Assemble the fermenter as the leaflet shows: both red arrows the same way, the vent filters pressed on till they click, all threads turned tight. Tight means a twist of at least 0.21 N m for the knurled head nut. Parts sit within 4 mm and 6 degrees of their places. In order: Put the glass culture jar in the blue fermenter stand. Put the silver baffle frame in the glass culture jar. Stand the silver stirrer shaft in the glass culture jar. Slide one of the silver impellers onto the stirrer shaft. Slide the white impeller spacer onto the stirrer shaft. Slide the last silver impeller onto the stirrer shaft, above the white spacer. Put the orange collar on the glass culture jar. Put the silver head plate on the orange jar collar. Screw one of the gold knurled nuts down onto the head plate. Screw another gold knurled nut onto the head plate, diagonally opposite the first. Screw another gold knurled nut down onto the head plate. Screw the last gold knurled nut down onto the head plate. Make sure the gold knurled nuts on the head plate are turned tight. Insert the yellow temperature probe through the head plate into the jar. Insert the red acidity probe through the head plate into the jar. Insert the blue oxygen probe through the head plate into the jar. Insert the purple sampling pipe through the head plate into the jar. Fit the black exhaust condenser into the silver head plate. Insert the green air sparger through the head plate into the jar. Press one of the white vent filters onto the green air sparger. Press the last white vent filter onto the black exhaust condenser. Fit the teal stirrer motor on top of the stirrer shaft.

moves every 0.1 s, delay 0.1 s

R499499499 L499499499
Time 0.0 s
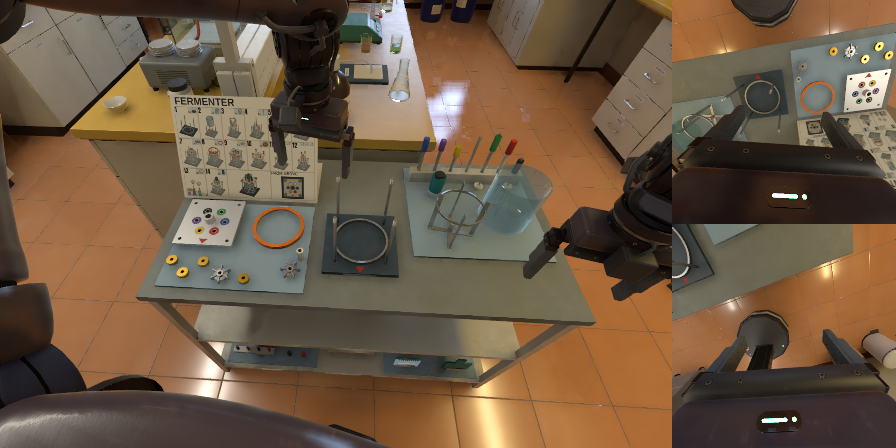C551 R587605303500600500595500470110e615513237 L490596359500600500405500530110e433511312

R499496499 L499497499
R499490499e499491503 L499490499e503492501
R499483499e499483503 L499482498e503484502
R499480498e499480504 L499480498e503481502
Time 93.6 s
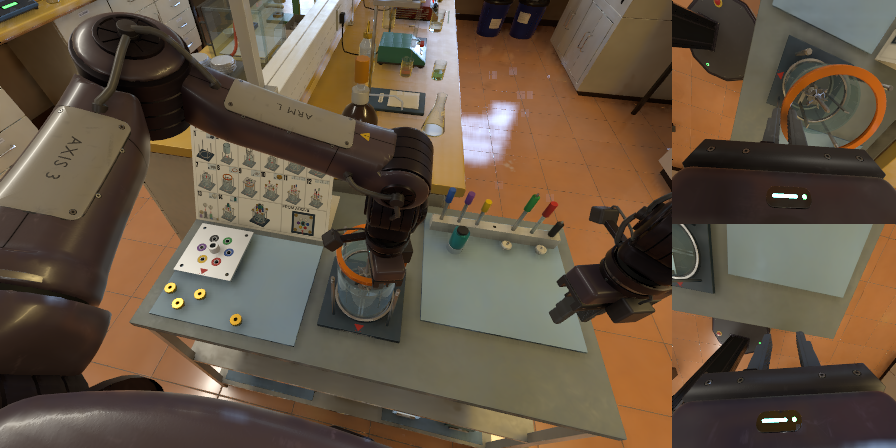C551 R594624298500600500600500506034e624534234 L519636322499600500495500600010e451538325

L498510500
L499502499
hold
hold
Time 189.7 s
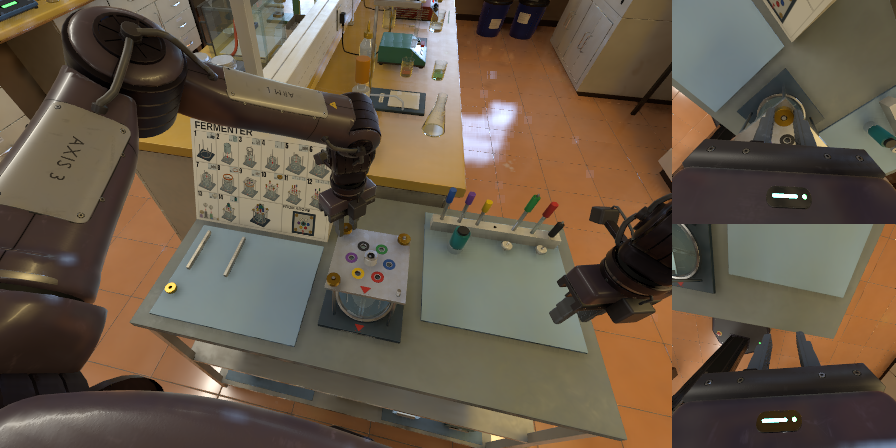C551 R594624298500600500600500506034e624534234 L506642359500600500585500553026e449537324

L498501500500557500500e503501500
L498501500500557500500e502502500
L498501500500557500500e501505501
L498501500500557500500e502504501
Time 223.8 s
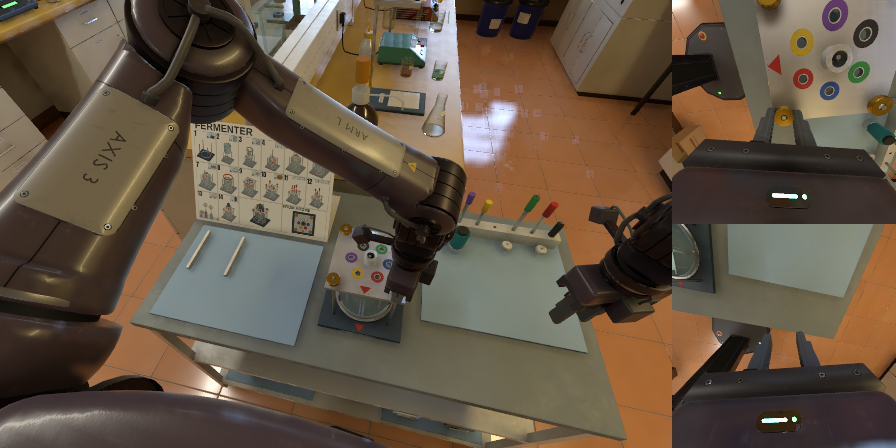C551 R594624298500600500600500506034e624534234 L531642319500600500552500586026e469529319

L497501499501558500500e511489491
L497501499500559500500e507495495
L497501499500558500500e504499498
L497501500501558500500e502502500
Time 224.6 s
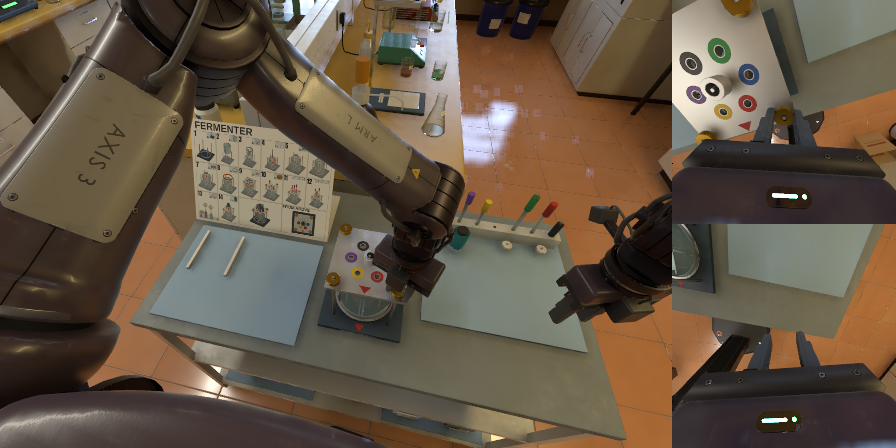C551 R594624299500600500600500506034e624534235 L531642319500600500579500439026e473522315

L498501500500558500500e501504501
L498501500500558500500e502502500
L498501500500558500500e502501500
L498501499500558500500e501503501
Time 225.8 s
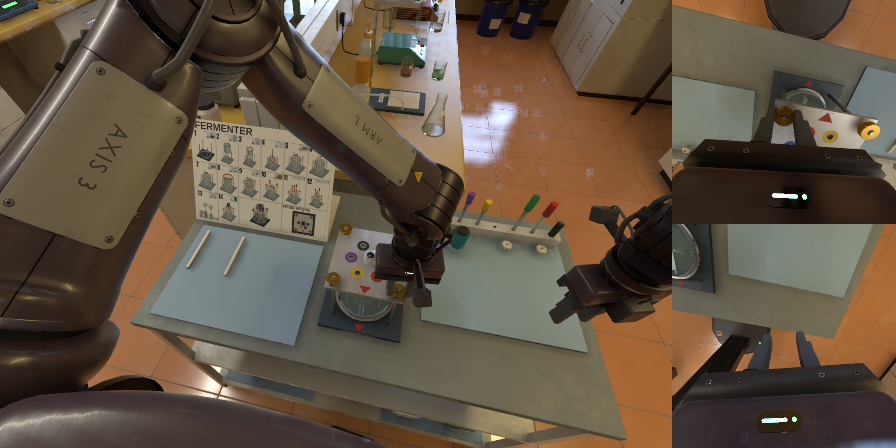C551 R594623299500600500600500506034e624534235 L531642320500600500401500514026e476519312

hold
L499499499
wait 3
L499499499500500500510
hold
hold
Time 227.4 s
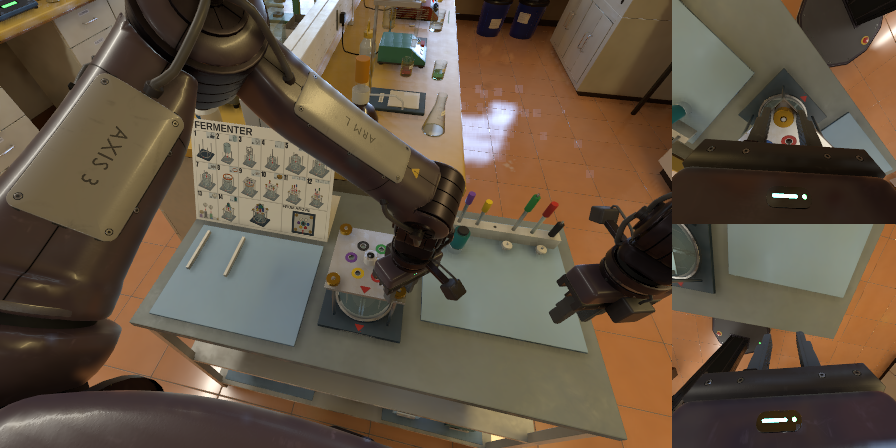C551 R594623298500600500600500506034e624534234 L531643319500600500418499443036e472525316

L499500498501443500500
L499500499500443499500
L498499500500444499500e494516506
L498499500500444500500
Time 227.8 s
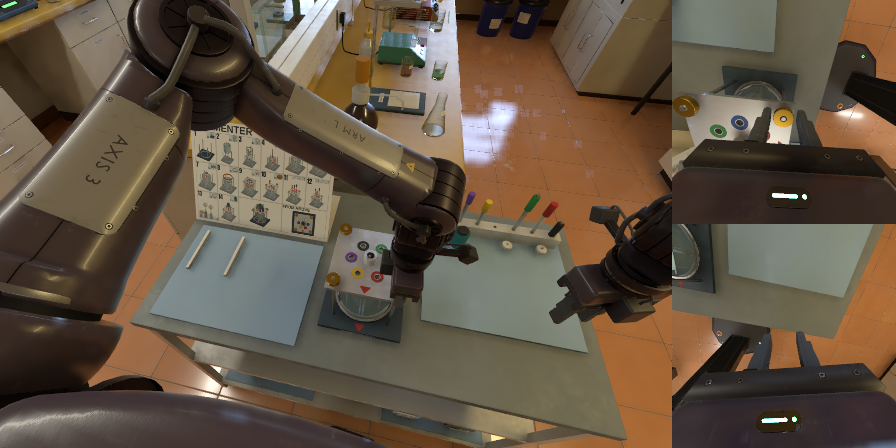C551 R594623298500600500600500506034e624534234 L531643319500600500491500400036e467533321

L499499499500444500500
L499500498500443500500
L499500499500443500500
L499500499500444500500e499514502
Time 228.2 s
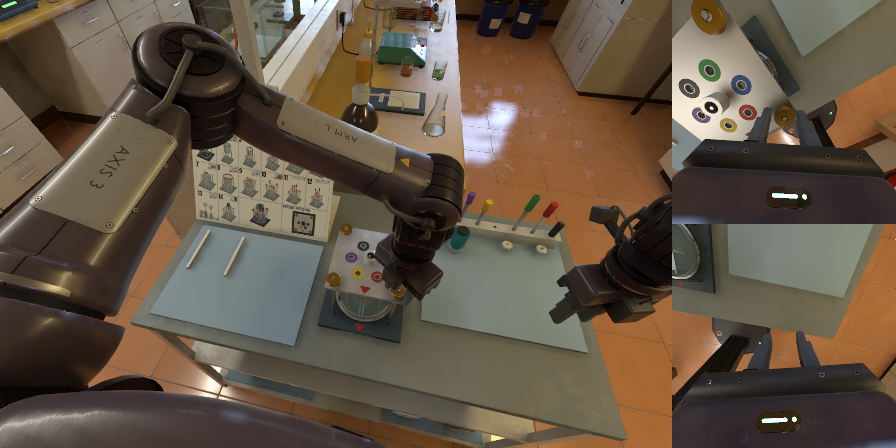C551 R594623298500600500600500506034e624534234 L531643319500600500570500429036e464541323

L498500499500444500500
L499499499500444500500e502506500
L499499499500443500500e504501499
L499499499500443500500e503498499
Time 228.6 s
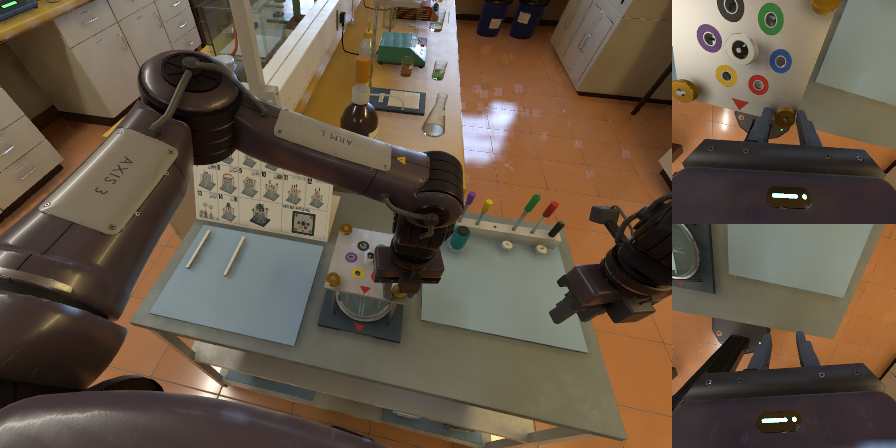C551 R594623298500600500600500506034e624534234 L531643319500600500600500497036e462545324

L499499499500443500500e503498499
L499499499500444500500e501500500
L498500499500444500500e501500500
L498500499500445500464e501503500
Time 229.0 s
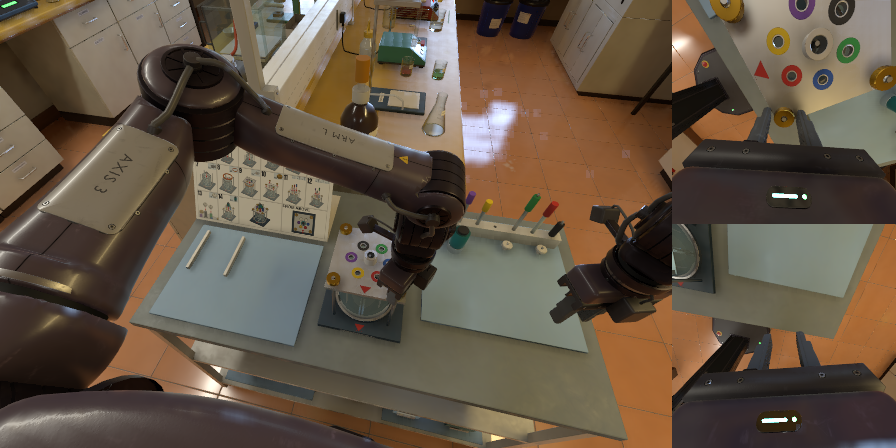C551 R594623298500600500600500506034e624534234 L531643319500600500558500581036e463545324

L499499499500463500500
L499499500500486500500
hold
L498500499500501500500
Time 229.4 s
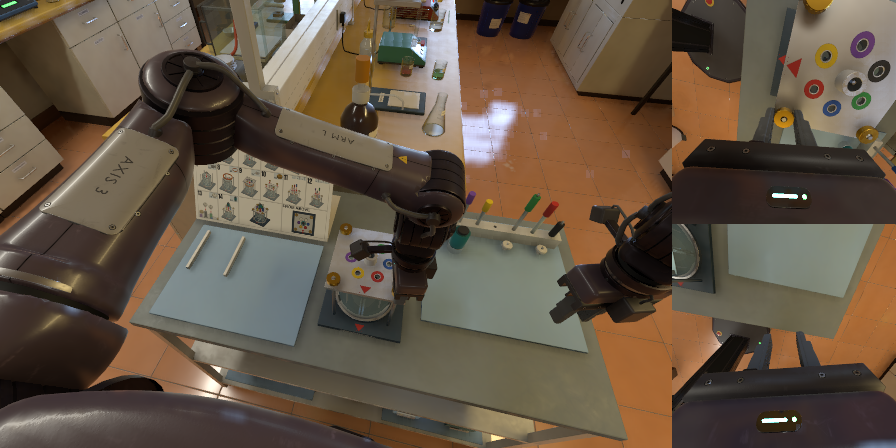C551 R594623298500600500600500506034e624534234 L531643319500600500507500600027e462546324

L498500499500520500500
L498500499500544500500
L498500499500556500500e508483496
L498500499500558500500
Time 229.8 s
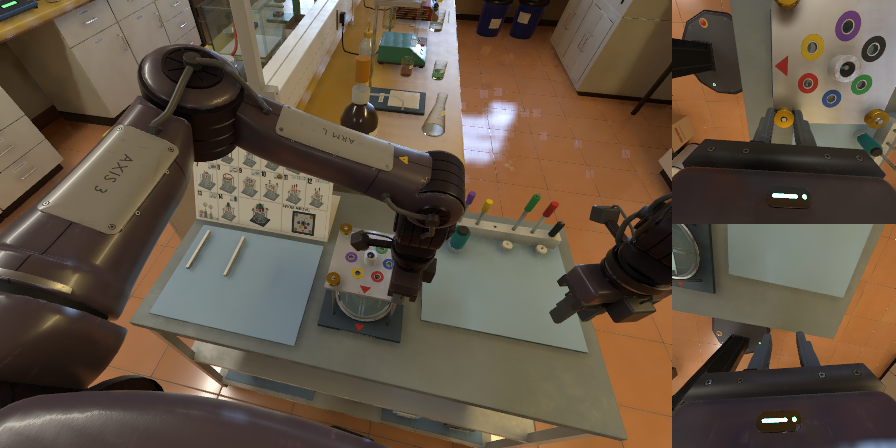C551 R594623298500600500600500506034e624534234 L531643319500600500539500592026e463544324

L498500499500558500500
L498500499500558500500
L498500499500558500500e511483493
L498500499500558500500
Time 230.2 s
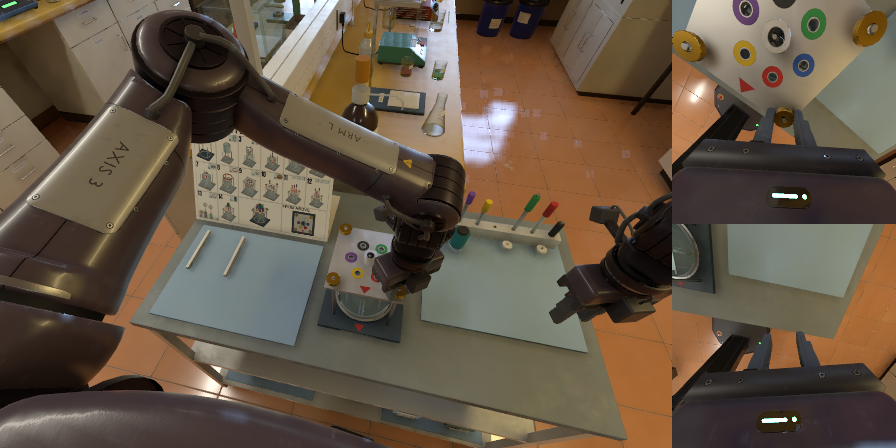C551 R594623298500600500600500506034e624534234 L531643319500600500596500528026e466536322

L498500499501558500500
L498500499501558500500e511483491
L498500499500558500500
L498500499500558500500
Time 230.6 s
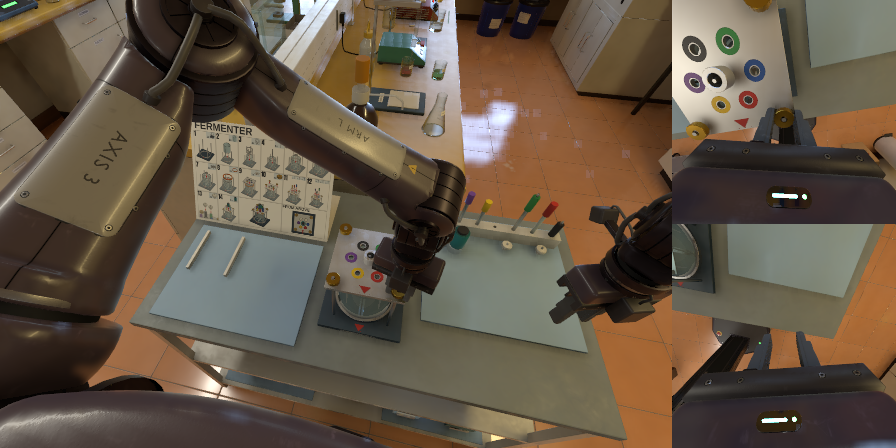C551 R594623298500600500600500506034e624534234 L531643319500600500588500452026e470528318

L497500499500558500500
L497500499500558500500e505496496
L497500499500558500500e503501499
L497500499500558500500e502502500
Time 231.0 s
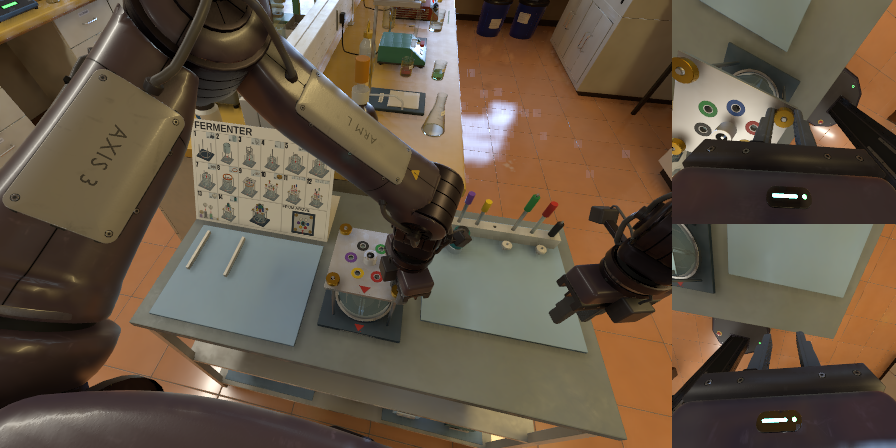C551 R594624298500600500600500506034e624534234 L531643319500600500506500400026e473523315

L497500499500558500500e502502500
L497500499500558500500e502502500
L497500499500558500500e504501499
L498500499500558500500
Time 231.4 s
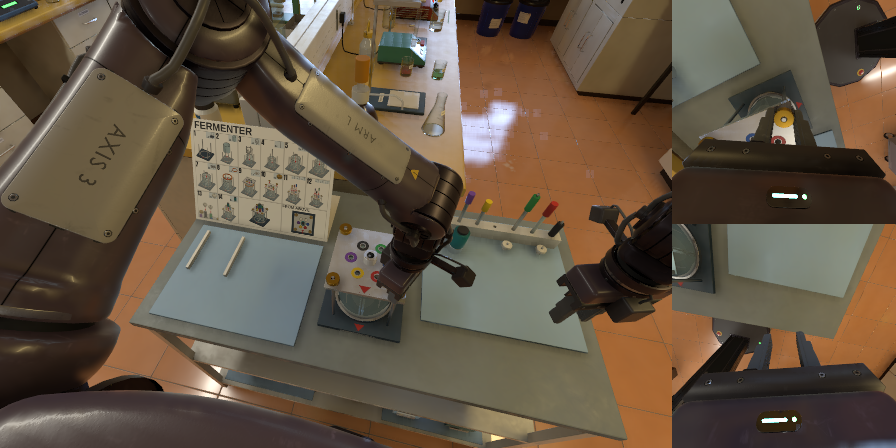C551 R594623298500600500600500506034e624533234 L531643319500600500426500433026e473522314

L498500500501558500500
L498500500501556500500
L498500500500538500500
L498500500500515500500
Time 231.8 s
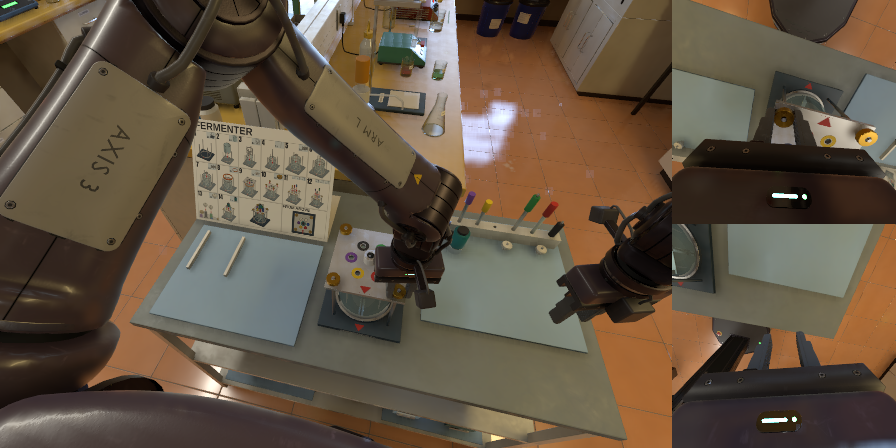C551 R594623298500600500600500506034e624534235 L531643319500600500401500514026e477518310

hold
hold
L498499499500500500500
hold
hold
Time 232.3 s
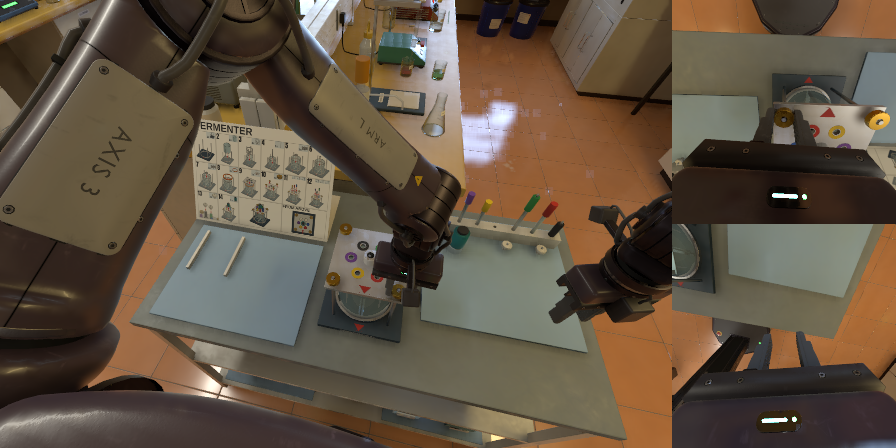C551 R594623299500600500600500506034e624534235 L531643319500600499404500528026e478517309

hold
L499499499500499500510
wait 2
L498499499500500500500
hold
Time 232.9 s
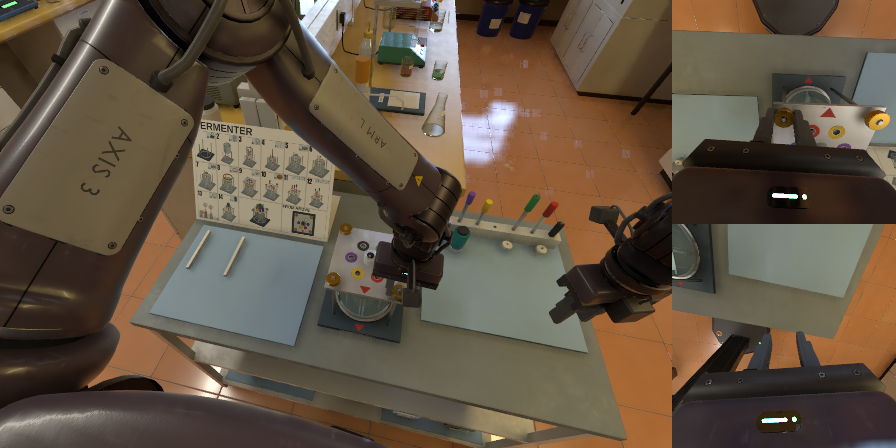C551 R594623298500600500600500506034e624534234 L531643319500600499404500528027e478517309

hold
hold
L499500500501484500500
L499500500501460500500
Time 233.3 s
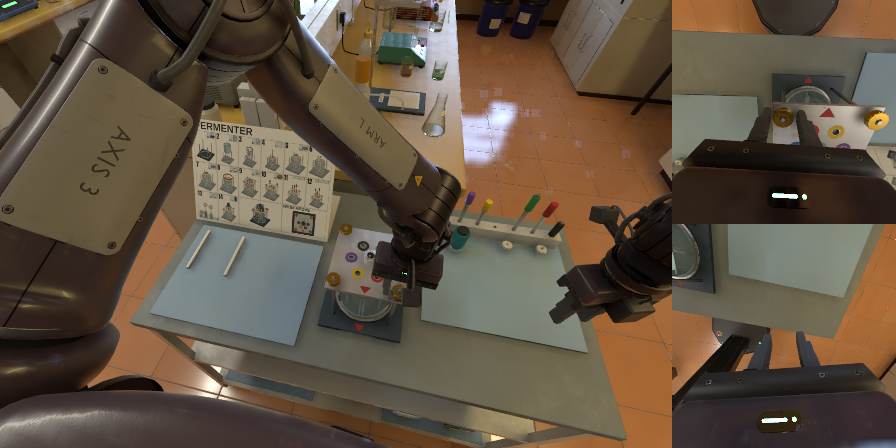C551 R594623298500600500600500506034e624534234 L531643319500600500403500524036e478517309

L499500499500446500500e484522519
L498499499500443500500
L498499500500442500500
L499499500500442500500
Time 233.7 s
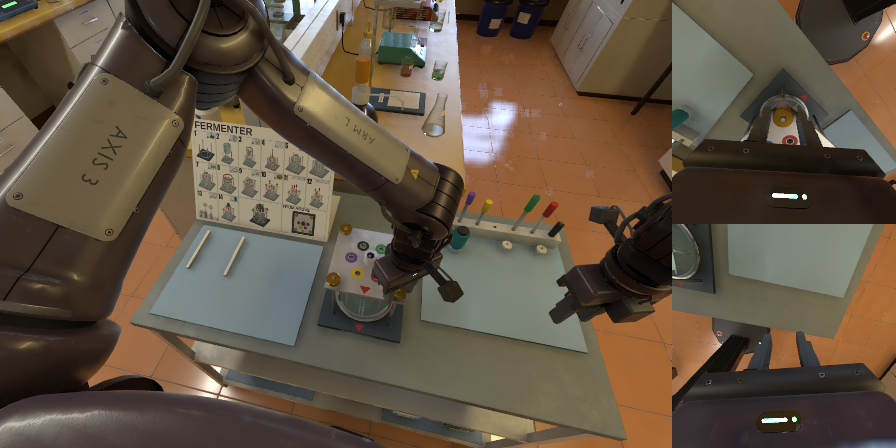C551 R594624298500600500600500506034e624534234 L531643319500600500416500446036e472524315

L499500499500442500500
L499500499500442500500
L499499499500442500500
L498499499501442500500
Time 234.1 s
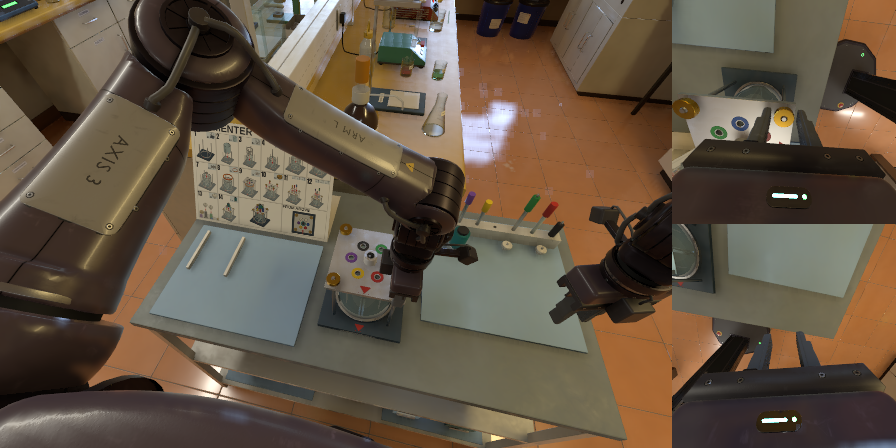C551 R594624298500600500600500506034e624534234 L531643319500600500489500401036e467533320

L498500499501442500500
L499500499500443500500e498513503
L499499500500442500500
L499499499500442500500e496513503
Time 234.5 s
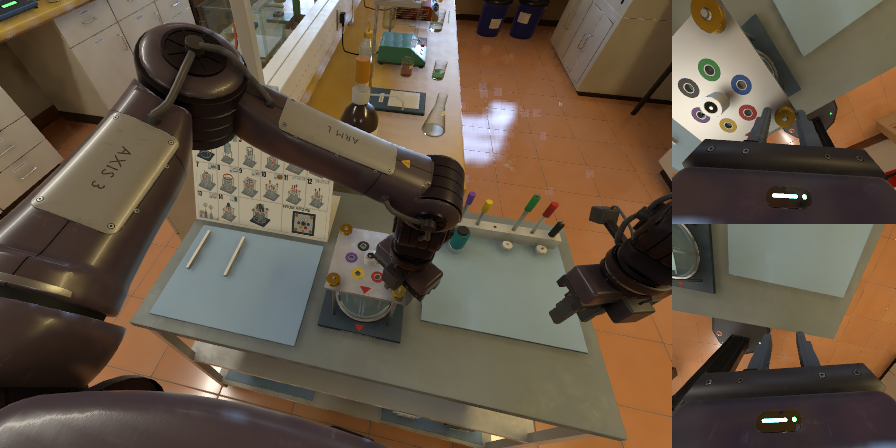C551 R594624298500600500600500506034e624534234 L531643319500600500571500429036e465540323

L498500499500442500500
L499500499500442500500e498513502
L499500499500442500500e502504500
L499499499500442500500e501500500
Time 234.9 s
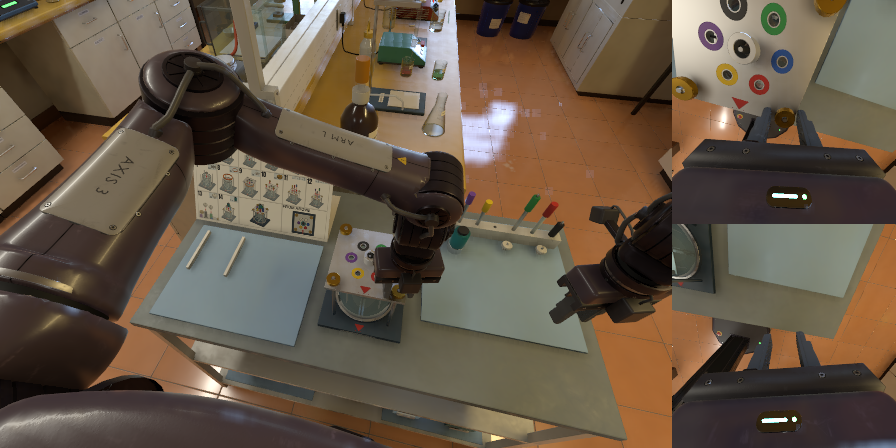C551 R594623298500600500600500506034e624534234 L531643319500600500600500500036e462546324

L499499499500442500500e503499499
L499499499500442500500e501502500
L499499499500442500500e501501500
L498499500500442500464e503501499
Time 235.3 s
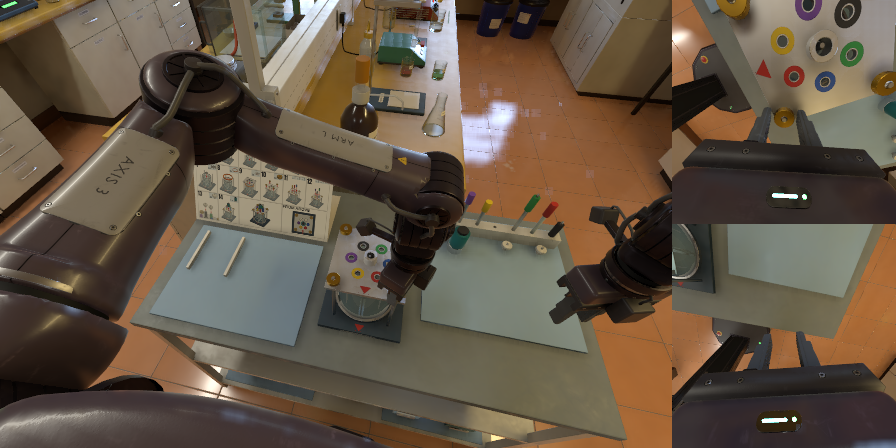C551 R594624298500600500600500506034e624534234 L531643319500600500554500584036e462546324

L498500499500458500500e503499499
L499499499500482500500
L499499499500496500500
hold
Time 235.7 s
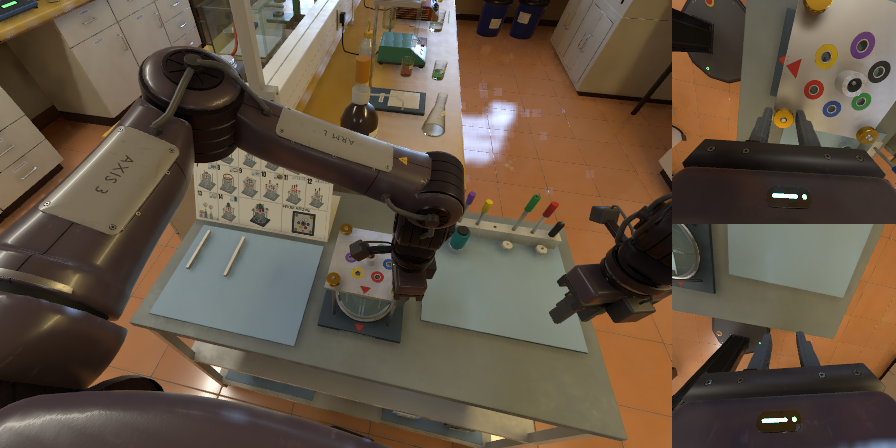C551 R594623298500600500600500506034e624534234 L531643319500600500507500600028e463545324

hold
hold
L499500499500516500500
L499500499500540500500
L499500499500554500500
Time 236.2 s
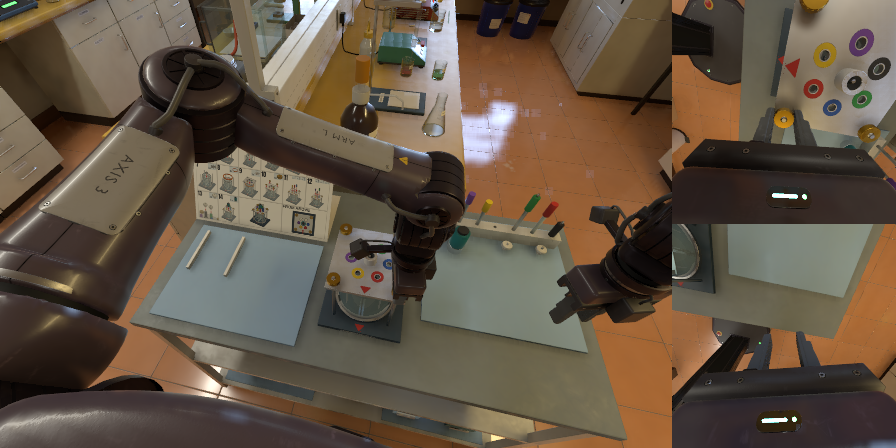C551 R594623298500600500600500506034e624534234 L531643319500600500517500599027e463544324

L499500499500557500500e507484496
L498500499500558500500
L498500499500558500500
L498500499500558500500e510483493
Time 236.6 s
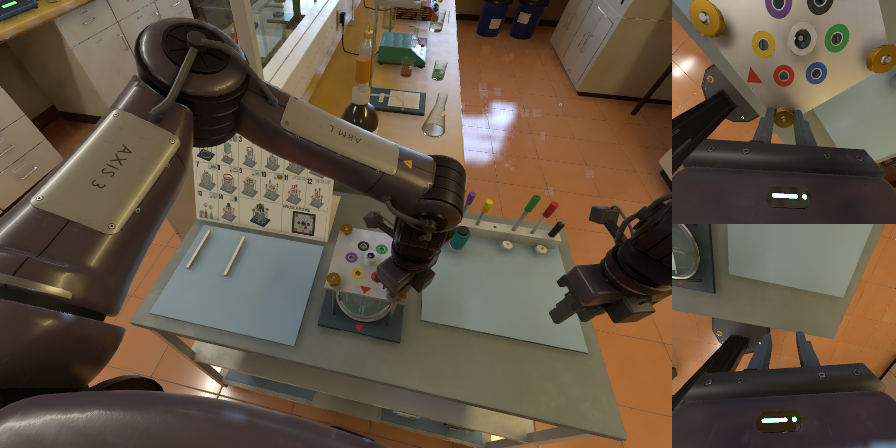C551 R594624298500600500600500506034e624534234 L531643319500600500585500552027e466538322

L498500499500558500500
L498500499500558500500
L498500499500558500500e511484491
L498500499500558500500
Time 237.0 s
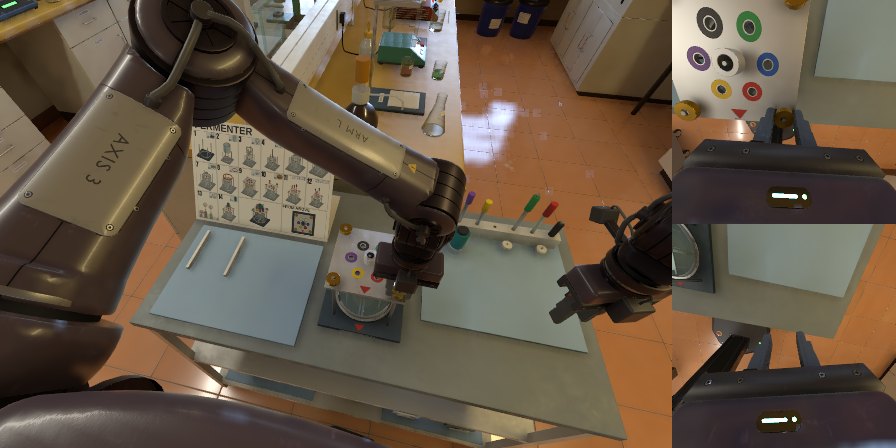C551 R594623298500600500600500506034e624534234 L531643319500600500594500466027e469530319

L497500499500558500500
L497500499500558500500e507491494
L497500499500558500500e504497497
L497500499500558500500e504497497
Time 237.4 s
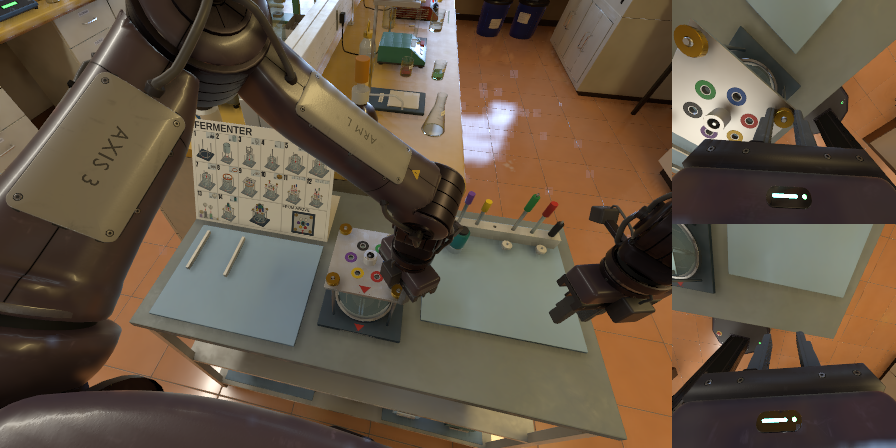C551 R594624298500600500600500506034e624534234 L531643319500600500532500405027e473524315

L497500499500558500500e502500499
L497500499500558500500e500504502
L497500500500558500500e501503501
L497500500500557500500e501502501
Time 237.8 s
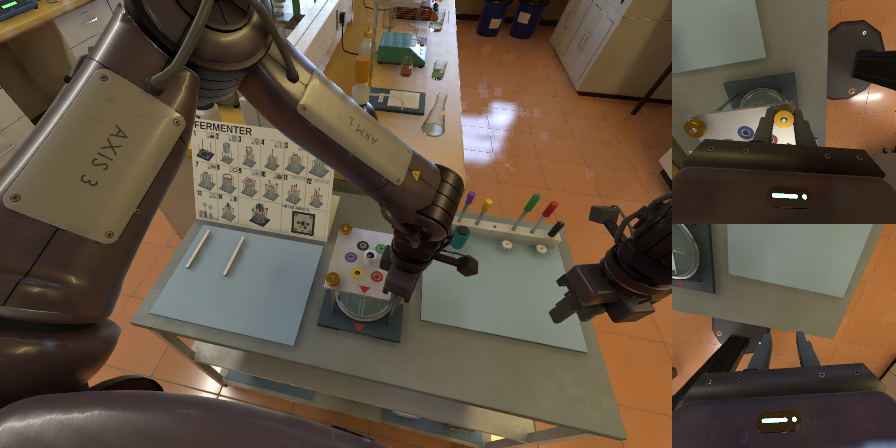C551 R594623298500600500600500506034e624533234 L531643319500600500456500410027e473523314

L497500500500557500500e502502500
L497500500500558500500
L498500500500558500500
L498500500500542500500
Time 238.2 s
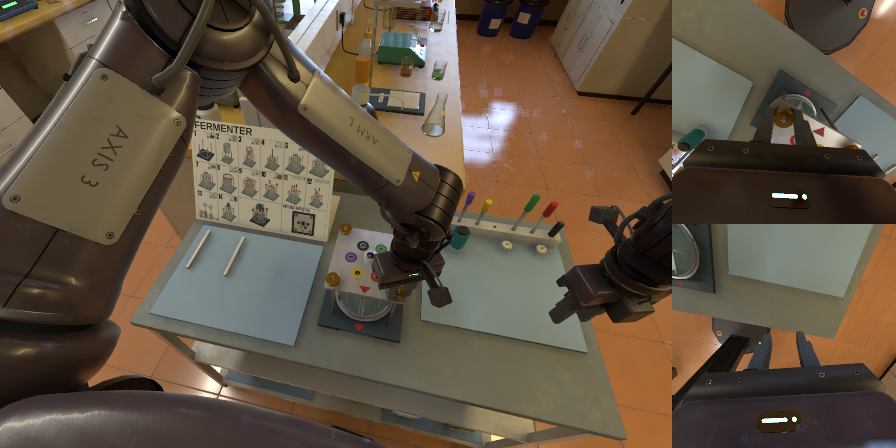C551 R594623298500600500600500506034e624534234 L531643319500600500401500489027e474521313

L498500500500519500500
hold
hold
L498500500501499500510
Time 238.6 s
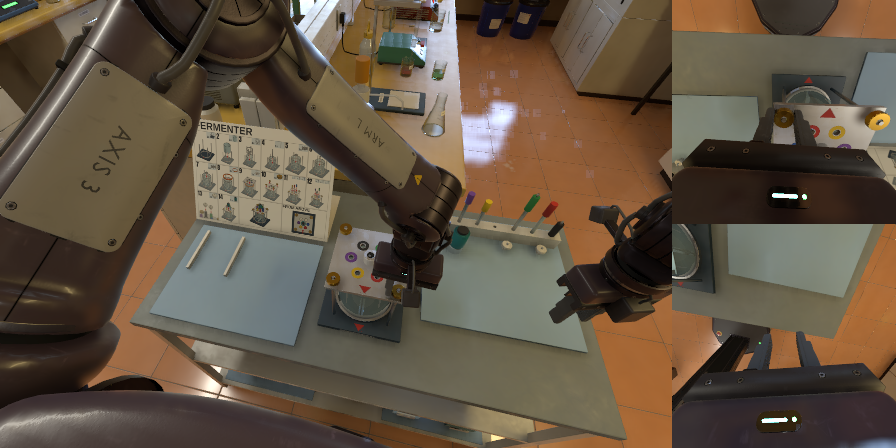C551 R594623299500600500600500506034e624534235 L531643319500600499404500528027e477519311

L498500500501499500509
hold
hold
L498500500500500500500
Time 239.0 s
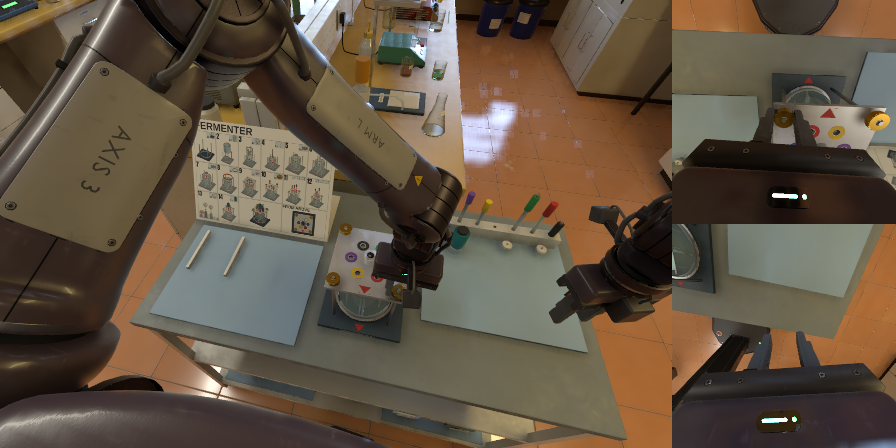C551 R594623299500600500600500506034e624534235 L531643319500600500404500528027e477519311

hold
hold
L499499499500484500500
L499499499500460500500
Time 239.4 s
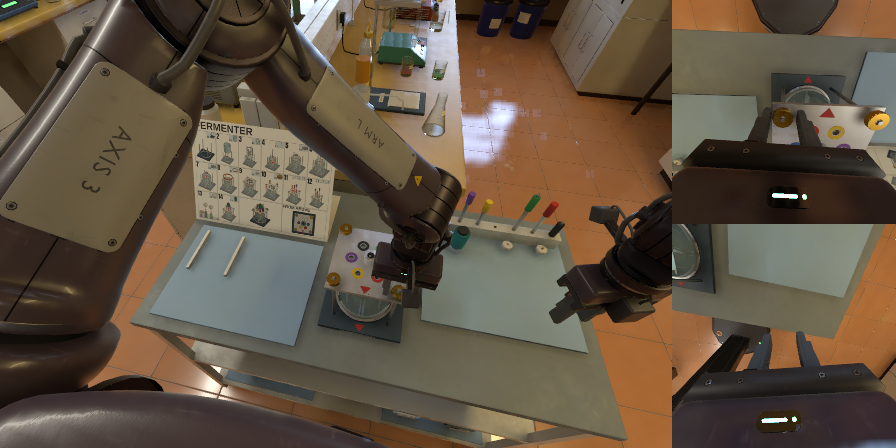C551 R594623298500600500600500506034e624534234 L531644319500600500404500528036e477519310

L499499499500446500500
L499499500500442500500
L499499500500442500500
L499500499500442500500
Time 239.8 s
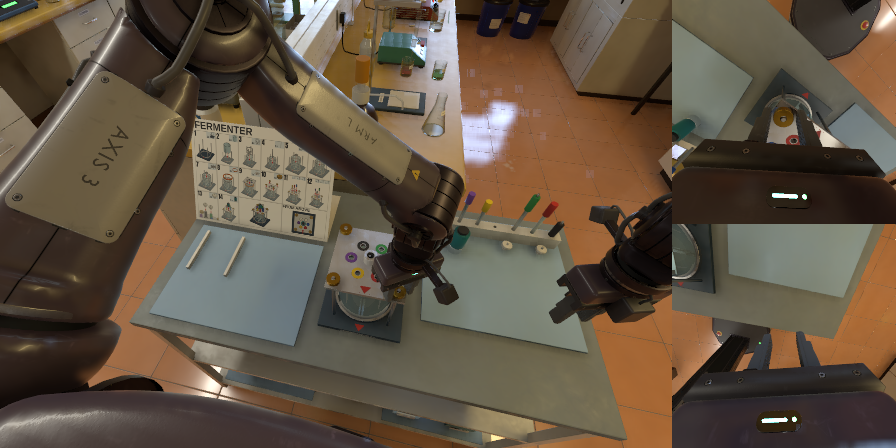C551 R594623298500600500600500506034e624534234 L531643319500600500410500456036e472525316

L499500499501443500500
L499499499501443500500
L499499499500442500500
L498500499500442500500
